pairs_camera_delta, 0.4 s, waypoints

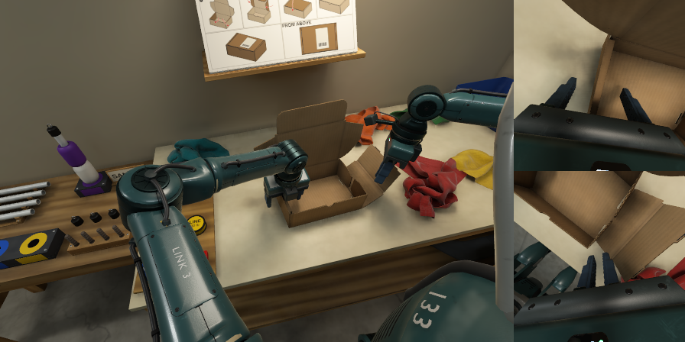R 329 14 640, -12 76 64, 44 -54 72, 14. L 78 83 709, 2 55 84, 96 -23 13, 81. Base. Camera 600, -7 -71 -70

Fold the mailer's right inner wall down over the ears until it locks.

R: position x=+54 y=+26 z=+7 rotation rx=-10.4 ry=+14.4 rz=+25.5 | L: position x=+15 y=+5 z=+8 rotation rx=-10.6 ry=+2.7 rz=-1.7 grip=-1 | base forward=+0 left=-1 turn_left=+0.0
